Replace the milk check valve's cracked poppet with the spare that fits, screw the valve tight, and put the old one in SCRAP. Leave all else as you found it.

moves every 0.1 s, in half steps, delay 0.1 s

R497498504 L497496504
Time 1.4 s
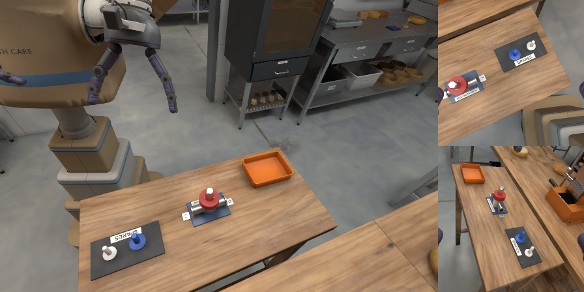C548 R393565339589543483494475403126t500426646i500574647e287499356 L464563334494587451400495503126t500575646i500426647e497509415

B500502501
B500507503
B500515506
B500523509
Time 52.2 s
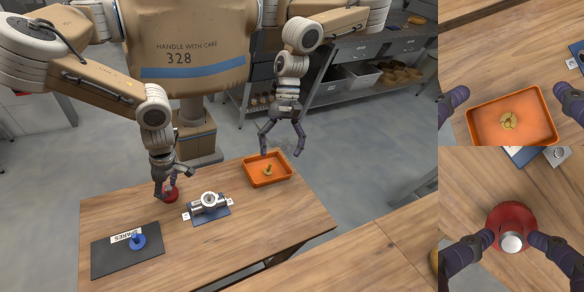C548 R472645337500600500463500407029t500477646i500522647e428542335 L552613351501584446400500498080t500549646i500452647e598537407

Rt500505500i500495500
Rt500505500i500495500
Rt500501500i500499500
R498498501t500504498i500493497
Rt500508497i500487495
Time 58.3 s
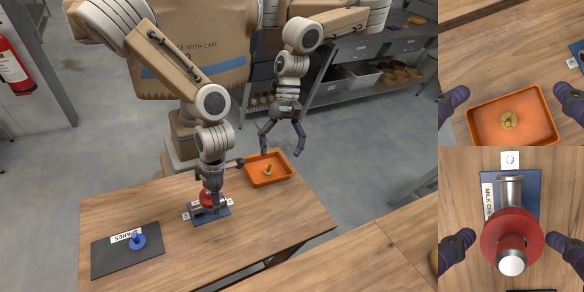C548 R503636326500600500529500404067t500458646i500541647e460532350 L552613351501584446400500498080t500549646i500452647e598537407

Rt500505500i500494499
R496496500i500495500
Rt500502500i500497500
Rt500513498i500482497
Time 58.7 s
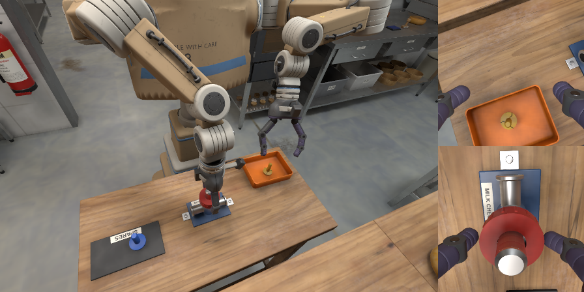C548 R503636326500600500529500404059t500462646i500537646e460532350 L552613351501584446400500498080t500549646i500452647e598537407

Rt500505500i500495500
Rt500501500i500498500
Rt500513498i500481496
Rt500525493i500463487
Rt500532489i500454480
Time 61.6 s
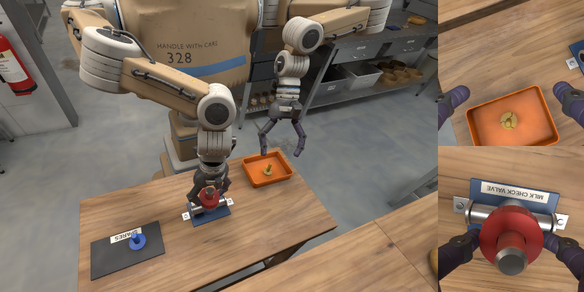C548 R503636326500600500596500528051t500466646i500534646e455547343 L552613351501584446400500498080t500549646i500452647e598537407

R495498503500618500500
R495498504500618500500e503504501
R497500504500620500500e505498502
R497498504500618500500
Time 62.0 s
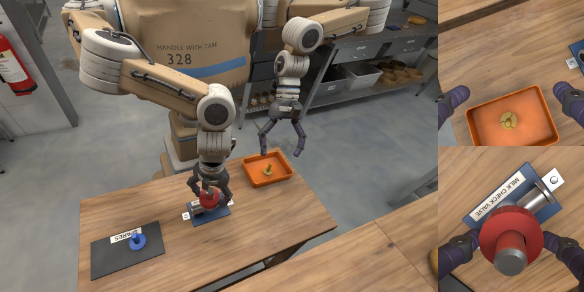C548 R503636326500600500576500435051t500466646i500533646e455547343 L552613351501584446400500498080t500549646i500452647e598537407

R497498504500620500500
R496500502500616500500
R497500504500612500500t500519495i500471491
R496498502500574500500t500507499i500489498
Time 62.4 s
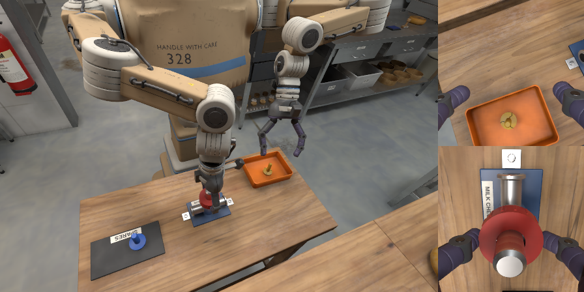C548 R502636326500600500514500401051t500466646i500534646e455552343 L552613351501584446400500498080t500549646i500452647e598537407

R498496501500530500500t500499500i500501500
Rt500497500i500503500
R497496504t500496500i500505500
Rt500496500i500506500
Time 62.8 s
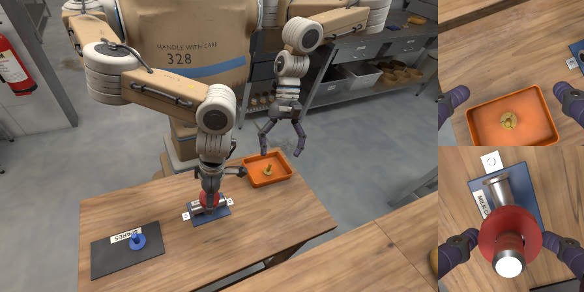C548 R503636326499600500500500400057t500462646i500536646e455553343 L552613351501584446400500498080t500549646i500452647e598537407

Ri500504500
R496496502499494498500
R499496503499454498500e503480501
R497498504500408500500
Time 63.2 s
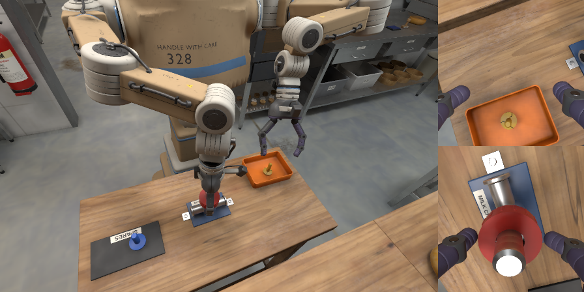C548 R503636326500600500513500401064t500460646i500540646e454551342 L552613351501584446400500498080t500549646i500452647e598537407

R496498502500384500500e508468507
R496498502500378500500
R496496502500380500500
R496498502500380500500
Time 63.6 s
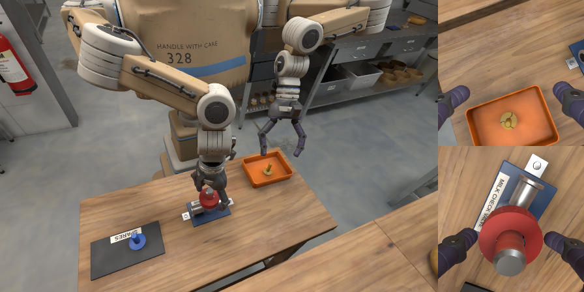C548 R503636326500600500585500447064t500460646i500540646e455545344 L552613351501584446400500498080t500549646i500452647e598537407

R496498502500378500500
R497496504500378500500
R497496504500380500500
R496498502500380500500e508490507
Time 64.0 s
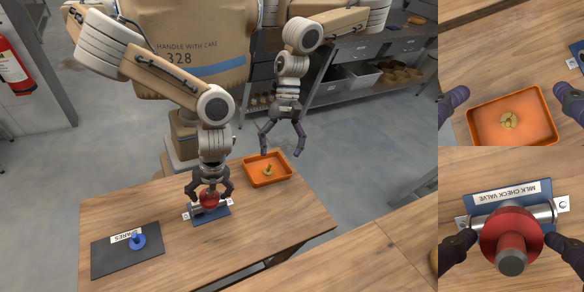C548 R503636326500600500590500544064t500459646i500540646e456540345 L552613351501584446400500498080t500549646i500452647e598537407

R496498502500380500500e506502504
R496498502500380500500e502508499
R496498502500376500500e502508499
R496498502500376500500e505506502
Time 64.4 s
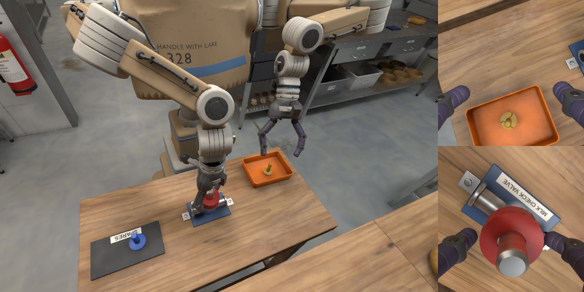C548 R502636326500600500522500598064t500459646i500540646e456540345 L552613351501584446400500498080t500549646i500452647e598537407

R497498504500378500500e505506502
R499496503500378500500e503504501
R498496501500376500500e503504501
R496498502500376500500
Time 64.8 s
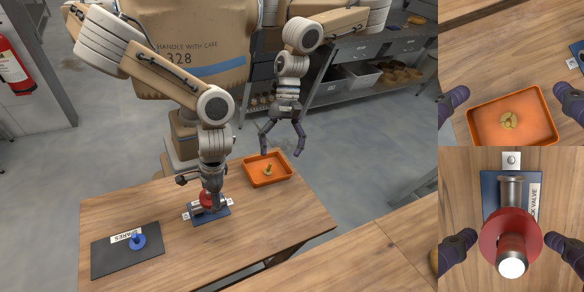C548 R503636326500600500447500585064t500459646i500540646e456540345 L552613351501584446400500498080t500549646i500452647e598537407

R496498502500376500500e504498503
R496498502500380500500e502508499
R496498502500378500500e502508499
R496498502500378500500e503504501
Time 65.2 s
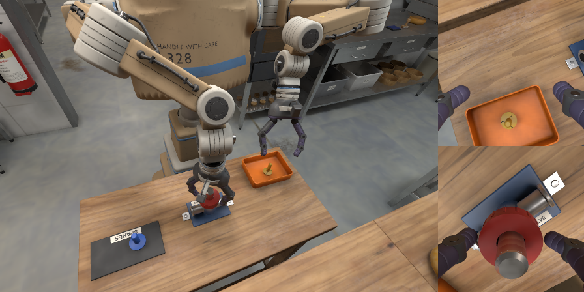C548 R503636326500600500400500500064t500459646i500540646e457540345 L552613351501584446400500498080t500549646i500452647e598537407

R496496502500376500500e503502501
R496498502500376500500e503504501
R497498504500378500500e503504501
R497498504500378500500
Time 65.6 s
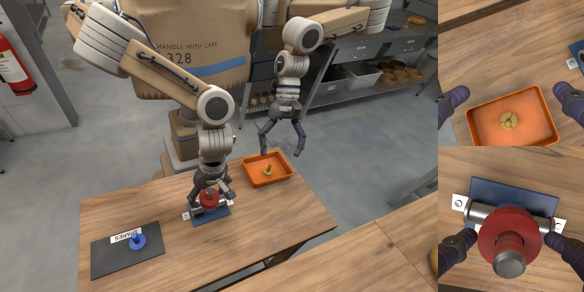C548 R503637326500600500429500429064t500459646i500540646e457540345 L552613351501584446400500498080t500549646i500452647e598537407

R498496501500376500500e508490507
R498498501500382500500t500505500i500495500
R496498502500422500500
R497498504502470499500t500505500i500495500
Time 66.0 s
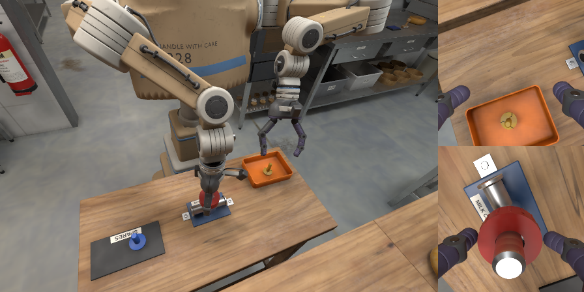C548 R503637326499600499499499400058t500463646i500537646e458537347 L552613351501584446400500498080t500549646i500452647e598537407

R496496502t500505500i500495500
Rt500500501i500499500
Rt500511498i500484497
Rt500523494i500467490
Rt500533488i500455481
R496498502500506500500t500530490i500458483
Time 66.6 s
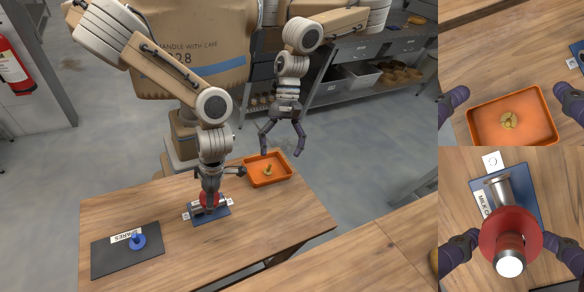C548 R503636326500600500502500400051t500466646i500533646e458537347 L552613351501584446400500498080t500549646i500452647e598537407

R498498501498546501500i500459484
R498496501498592501500t500528492i500462486
R498498501499616498500t500526492i500464487
R498498501499624498500t500525493i500465488
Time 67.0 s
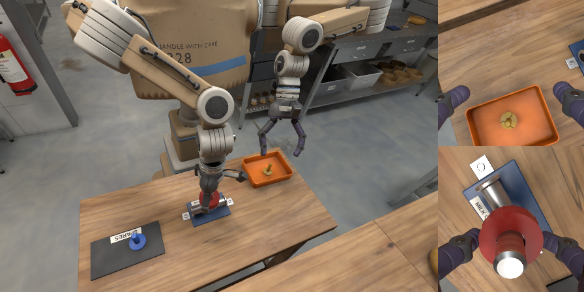C548 R503637326500600500449500414051t500466646i500533646e457540345 L552613351501584446400500498080t500549646i500452647e598537407

R496496502500624500500i500466489
R498498501500620500500t500524493
R497498499500622500500i500467489
R496496500500624500500
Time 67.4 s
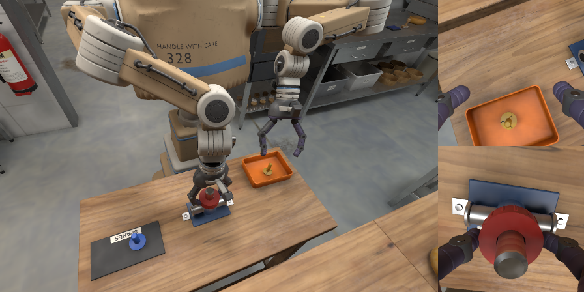C548 R503637326500600500403500475051t500466646i500533646e455546344 L553613351501584446400500498080t500549646i500452647e598537407

R496498500498622501500e501514497
R496498500498622501500e502502499
R496498500498622501500e505498502
R496498500500622500500
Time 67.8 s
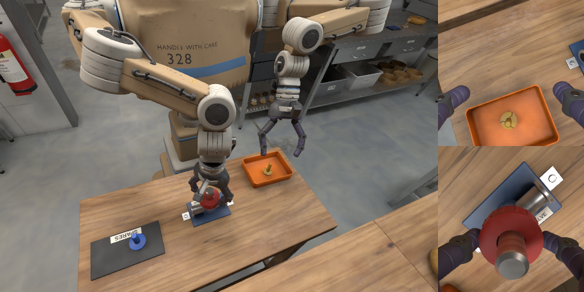C548 R503637326500600500421500561051t500466646i500533646e455547343 L553613351501584446400500498080t500549646i500452647e598537407

R496498500500622500500e504506500
R494498501500624500500e504498503
R494498501498622501500e503496501
R494498501498620501500e502500499
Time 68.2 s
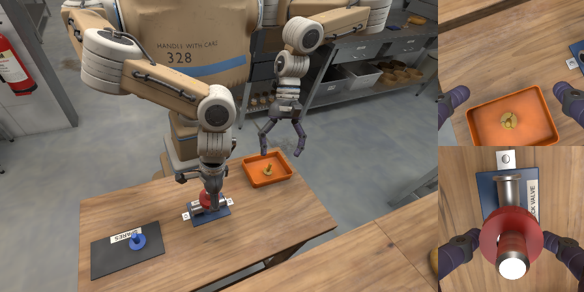C548 R503637326500600500509500600051t500466646i500534646e455547343 L553613351501584446400500498080t500549646i500452647e598537407

R495496503500622500500e503504501
R495498503500624500500e504504500
R495498503500624500500e503502501
R495498503500622500500e503502501
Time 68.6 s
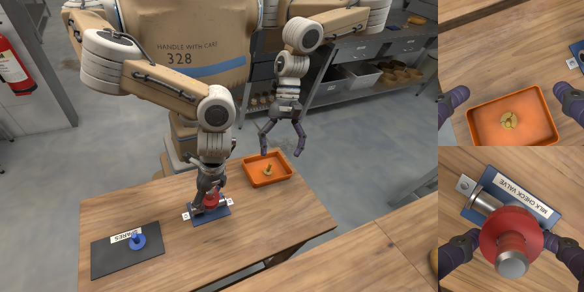C548 R503637326500600500577500563051t500466646i500534646e455548343 L553613351501584446400500498080t500549646i500452647e598537407

R495496503500620500500e503502501
R495498503500622500500e504506505
R496498502500624500500e505502502
R496498502500622500500e506502504
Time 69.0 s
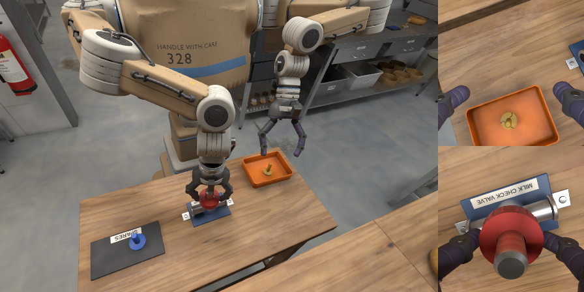C548 R503637326500600500595500469051t500466646i500534646e455548343 L553613351501584446400500498080t500549646i500452647e598537407

R497498504500622500500e505502502
R497498504500622500500
R496498502500618500500
R498496501500608500500t500522494i500468490
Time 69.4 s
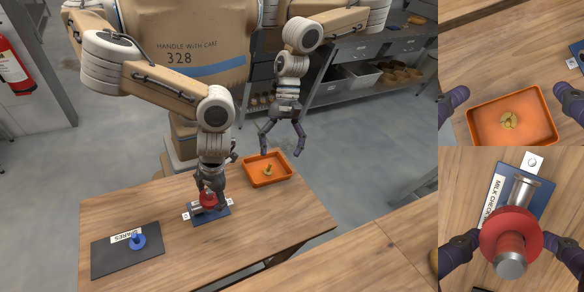C548 R503637326500600500546500411051t500466646i500533646e455550343 L552613351501584446400500498080t500549646i500452647e598537407

R498496501500582500500t500511498i500484497
R496494502500536500500t500499500i500500501e504516500
Rt500498500i500502500
Rt500496500i500504500
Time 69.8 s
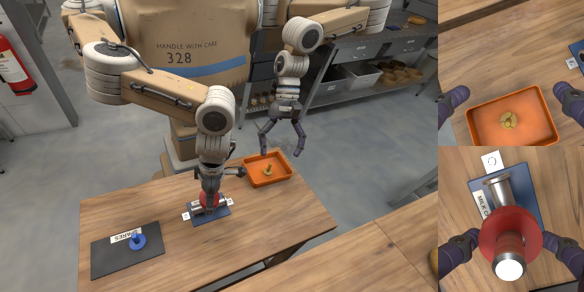C548 R503637326500600500500500400055t500463646i500535647e455554343 L552613351501584446400500498080t500549646i500452647e598537407

Rt500496500i500506500
R497496504t500496500i500505500
Rt500498500i500503500
hold
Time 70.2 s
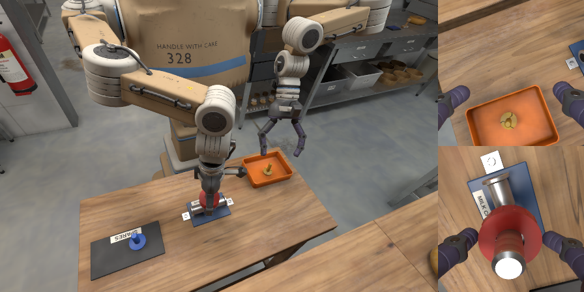C548 R503637326500600500501500400064t500459646i500540647e455553343 L552613351501584446400500498080t500549646i500452647e598537407

R496498502500488500500
R496498502500446500500e506482504
R497498504499402498500
R497496504500380500500
